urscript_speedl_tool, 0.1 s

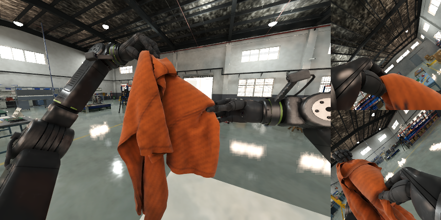R 115 50 284, -98 11 -19, -19 -2 98, 0, tips 14 35 105, 19 45 106, 4 44 106, -10 38 102, -23 40 92. L -30 -89 325, 77 57 -28, -54 82 19, 0, tips 14 -32 105, 19 -44 106, 4 -42 106, -10 -38 103, -24 -40 92. Base. Head 28 10. Camera 1622, 0 18 98, 100 0 0

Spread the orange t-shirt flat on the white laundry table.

speedl(in_tool([0.112, -0.016, -0.098, -0.39, -0.32, -0.22]), a=5) # right
rq_move(255) # right
set_thumb([0.000, 0.000, 0.000]) # right
set_index([0.000, 0.000, 0.000]) # right
set_middle([0.000, 0.000, 0.000]) # right
set_ring([0.000, 0.000, 0.000]) # right
set_little([0.000, 0.000, 0.000]) # right
speedl(in_tool([-0.001, -0.001, 0.004, 0.00, 0.00, 0.00]), a=5) # left
rq_move(255) # left
set_thumb([0.000, 0.000, 0.000]) # left
set_index([0.000, 0.000, 0.000]) # left
set_middle([0.000, 0.000, 0.000]) # left
set_ring([0.000, 0.000, 0.000]) # left
set_little([0.000, 0.000, 0.000]) # left
set_base([0.000, 0.000, 0.00])
set_head([0.00, 0.00])
